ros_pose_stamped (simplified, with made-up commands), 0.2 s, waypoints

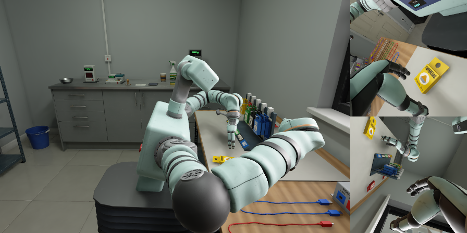R 484 -197 280, 81 41 -42, -35 91 21, 65, tips 13 0 104, 18 78 105, 3 78 105. L 362 123 92, 10 0 -99, 21 98 2, 71, tips 13 2 105, 18 -81 106, 4 -81 105. Base. Camera 113 -784 538, -2 94 -33, 100 2 0
right_pose: {position: {x: 0.4840, y: -0.1970, z: 0.2804}, orientation: {x: -0.097, y: 0.838, z: 0.186, w: 0.504}}
right_gripper: {position: 0.0653}
right_thumb: {thumb_x: 0.0127, thumb_y: 0.0003, thumb_z: 0.1044}
right_index: {index_x: 0.0179, index_y: 0.0779, index_z: 0.1053}
right_middle: {middle_x: 0.0033, middle_y: 0.0784, middle_z: 0.1050}
left_pose: {position: {x: 0.3625, y: 0.1227, z: 0.0921}, orientation: {x: 0.107, y: 0.993, z: 0.004, w: 0.051}}
left_gripper: {position: 0.0711}
left_thumb: {thumb_x: 0.0128, thumb_y: 0.0024, thumb_z: 0.1046}
left_index: {index_x: 0.0182, index_y: -0.0813, index_z: 0.1057}
left_middle: {middle_x: 0.0035, middle_y: -0.0813, middle_z: 0.1053}
base: {forward: 0.0000, left: 0.0000, turn_left: 0.000}

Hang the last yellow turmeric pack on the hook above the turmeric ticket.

right_pose: {position: {x: 0.4842, y: -0.1973, z: 0.2803}, orientation: {x: -0.097, y: 0.838, z: 0.186, w: 0.504}}
right_gripper: {position: 0.0654}
right_thumb: {thumb_x: 0.0128, thumb_y: -0.0002, thumb_z: 0.1044}
right_index: {index_x: 0.0178, index_y: 0.0781, index_z: 0.1053}
right_middle: {middle_x: 0.0034, middle_y: 0.0786, middle_z: 0.1050}
left_pose: {position: {x: 0.3452, y: 0.0912, z: 0.0717}, orientation: {x: 0.112, y: 0.994, z: 0.000, w: 0.010}}
left_gripper: {position: 0.0707}
left_thumb: {thumb_x: 0.0129, thumb_y: 0.0021, thumb_z: 0.1046}
left_index: {index_x: 0.0181, index_y: -0.0812, index_z: 0.1057}
left_middle: {middle_x: 0.0035, middle_y: -0.0814, middle_z: 0.1053}
base: {forward: 0.0001, left: -0.0001, turn_left: 0.000}
